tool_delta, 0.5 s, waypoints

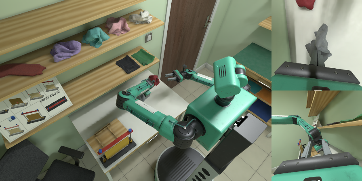R 255 1067 1009, -92 -18 -34, -35 1 94, 36. L 46 1248 983, -21 94 28, 52 35 -78, 2. Base. Camera 1405, -1 77 63, 100 1 0

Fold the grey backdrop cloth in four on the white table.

R500500500 L478511386492500499498 B500500500
